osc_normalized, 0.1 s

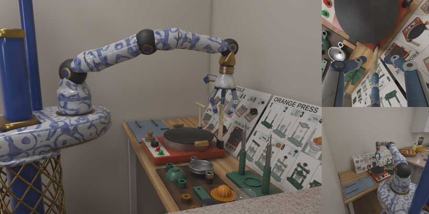R 529 -403 203, -6 1 -100, 94 -32 -6, 46, tips 0 -31 147, 27 15 147, -27 15 147. Base. Camera -349 -1110 462, 60 77 -22, 79 -62 0

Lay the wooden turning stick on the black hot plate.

[-0.002, 0.001, 0.057, 0.000, 0.000, 0.000, 0.36, 0.000, 0.000, 0.000, 0.000, 0.000, 0.000, 0.000, 0.000, 0.000, 0.000, 0.000, 0.000]
